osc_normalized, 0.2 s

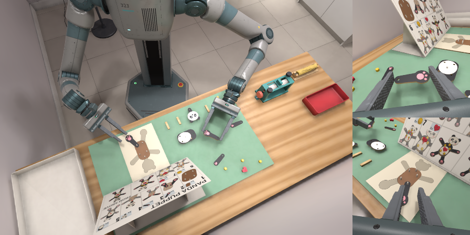R 607 -76 89, 38 67 -64, 87 -49 0, 31. L 573 354 74, 83 -41 -38, -44 -90 0, 83. Base. Camera 893 181 1005, -39 0 -92, -4 100 1

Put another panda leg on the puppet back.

[-0.002, -0.002, 0.001, 0.000, 0.000, 0.000, 0.51, -0.035, -0.195, 0.048, -0.041, -0.067, -0.198, -0.15, 0.000, 0.000, 0.000]
